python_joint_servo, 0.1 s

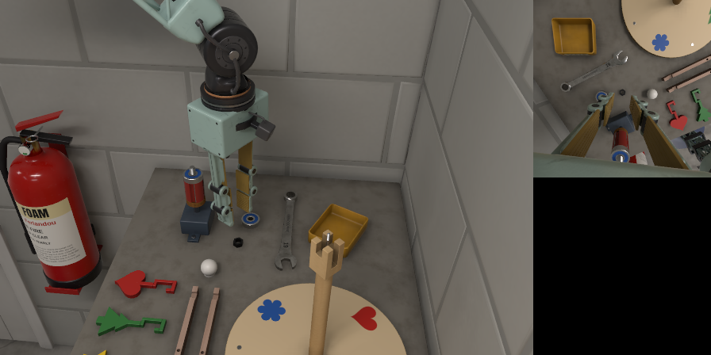R joints -25 43 94 0 42 -121, 783 349 104, 1 0 -100, -56 -83 -1, 41. Torso joints 145. Base. Camera 925 -375 756, -9 78 -62, 99 11 0
arm.servo_j([-0.434, 0.749, 1.649, 0.000, 0.735, -2.114])
arm.gripper.move(0.041)
torso.move(0.145)
base.move(0.000, 0.000, 0.000)

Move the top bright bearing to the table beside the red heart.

arm.servo_j([-0.453, 0.695, 1.651, 0.004, 0.795, -2.072])
arm.gripper.move(0.056)
